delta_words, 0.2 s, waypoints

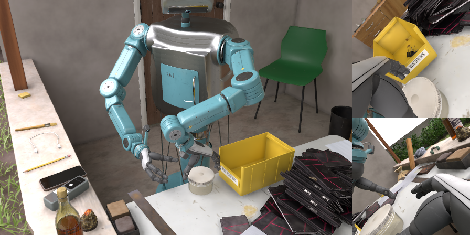R -32 756 1043, 94 17 -31, -31 0 -95, 96, tips 15 -12 123, 21 106 124, 5 106 125. L 80 738 995, -1 100 0, -90 -1 -43, 96, tips 15 18 120, 21 -112 121, 3 -112 122. Camera 816, -1 46 89, 100 1 0

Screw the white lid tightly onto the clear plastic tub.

R right 1 tipleft 1t501500500i500500500m500500500 L up 52 tipaway 0t501500500i500500500m500500500
